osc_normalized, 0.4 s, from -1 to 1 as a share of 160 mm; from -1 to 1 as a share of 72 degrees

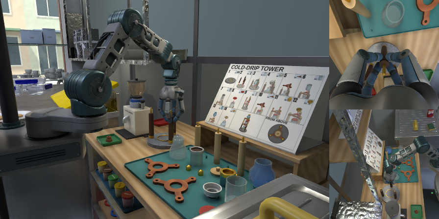R 574 21 904, 0 -1 -100, -66 75 -1, 18, tips 0 -18 156, 18 0 156, 0 19 156, -19 0 157. Base. Camera 19 -871 1192, 49 84 -23, 86 -50 0

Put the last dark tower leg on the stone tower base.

[0.001, 0.005, 0.003, 0.003, 0.001, -0.711, 0.96, 0.000, 0.000, 0.000, 0.000, 0.000, 0.000, 0.000, 0.000, 0.000, 0.000, 0.000, 0.000, 0.000, 0.000, 0.000]
